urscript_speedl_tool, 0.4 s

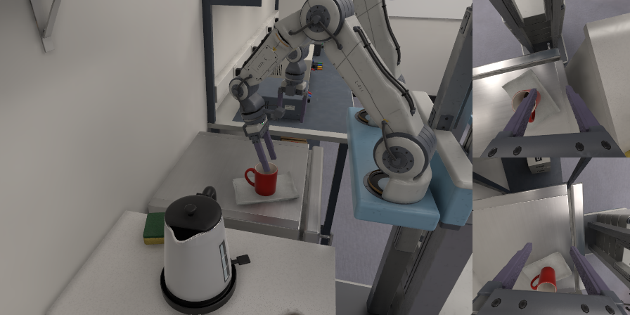R 207 549 1153, 0 100 0, 89 0 -46, 79. L 103 556 854, 33 93 -13, -36 0 -93, 60. Camera 745, 0 54 84, 100 0 0

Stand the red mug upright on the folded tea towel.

speedl(in_tool([0.000, 0.000, 0.000, 0.00, 0.00, 0.00]), a=5) # right
rq_move(4) # right
speedl(in_tool([0.003, 0.004, -0.003, 0.00, 0.00, 0.00]), a=5) # left
rq_move(65) # left
